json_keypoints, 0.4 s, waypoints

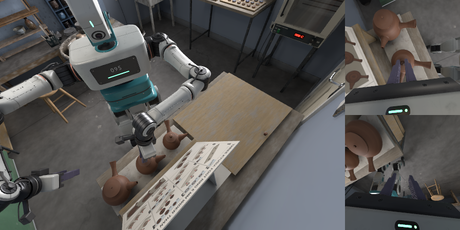R 450 -327 197, -41 13 -90, -30 -96 -1, 45. L 495 -26 156, 3 -26 -96, -99 -11 0, 16. Base. Camera 766 72 836, -53 13 -84, 37 93 -9
{"right": {"points": [498.8, -342.8, 305.5, 459.7, -296.1, 197.1, 440.5, -358.2, 196.8]}, "left": {"points": [492.0, 5.5, 271.4, 477.4, -28.1, 155.7, 512.7, -24.3, 155.6]}, "base": [0.0, 0.0, 0.000]}

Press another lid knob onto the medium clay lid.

{"left": {"points": [491.7, 5.3, 264.2, 484.9, -27.4, 148.6, 504.8, -25.3, 148.5]}, "base": [0.0, 0.1, 0.000]}
